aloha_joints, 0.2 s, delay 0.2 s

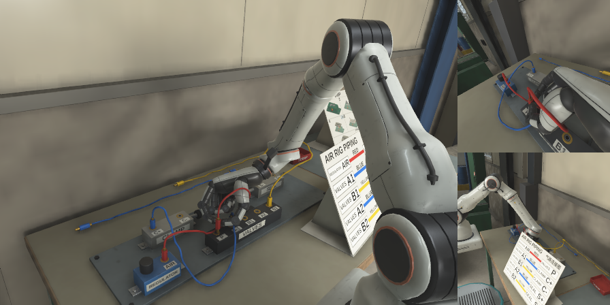R joints 31 45 101 -100 -80 118, 538 -49 72, -36 59 -72, 87 49 -3, 0, tips 26 52 155, 26 80 156, 7 57 91, -14 58 82, -31 59 73. Torso joints 578. Base. Camera 3 441 627, 66 -63 -42, -67 -74 5
[0.546, 0.784, 1.763, -1.741, -1.395, 2.056, 0.00, 0.026, 0.052, 0.155, 0.026, 0.080, 0.156, 0.007, 0.057, 0.091, -0.014, 0.058, 0.082, -0.031, 0.059, 0.073, 0.578, 0.000, 0.000, 0.000]

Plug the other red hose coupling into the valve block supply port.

[0.540, 0.755, 1.803, -1.728, -1.334, 1.959, 0.00, 0.028, 0.073, 0.142, 0.030, 0.060, 0.144, 0.007, 0.057, 0.091, -0.014, 0.058, 0.082, -0.030, 0.059, 0.074, 0.578, 0.000, 0.000, 0.000]
